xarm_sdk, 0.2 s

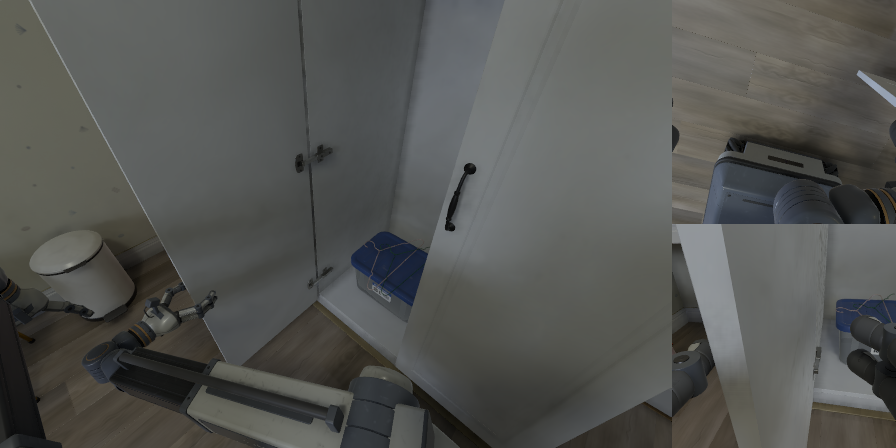R 639 -161 571, 22 -97 -10, -97 -22 0, 79, tips 0 -49 146, 12 48 146, -12 47 147. L 699 134 633, 0 0 -100, 24 -97 0, 126, tips 0 75 145, 12 -74 147, -12 -74 147. Camera 19 -61 1245, 52 -55 -65, -73 -68 0
right.set_servo_cartesian([638.6, -161.2, 571.0, 177.6, -84.0, -74.7])
right.set_gripper_position(534)
right.move_thumb(0.0, -48.7, 145.5)
right.move_index(11.5, 47.5, 146.4)
right.move_middle(-11.5, 47.5, 147.0)
left.set_servo_cartesian([699.4, 134.1, 632.9, -179.9, 0.1, 14.1])
left.set_gripper_position(850)
left.move_thumb(0.0, 75.1, 145.4)
left.move_index(11.5, -74.1, 146.5)
left.move_middle(-11.5, -74.1, 146.5)

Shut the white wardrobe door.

right.set_servo_cartesian([637.8, -187.2, 570.6, 177.2, -84.0, -74.1])
right.set_gripper_position(535)
right.move_thumb(0.0, -49.0, 145.5)
right.move_index(11.5, 47.9, 146.4)
right.move_middle(-11.5, 47.8, 147.0)
left.set_servo_cartesian([699.3, 133.8, 633.0, -179.9, 0.1, 14.1])
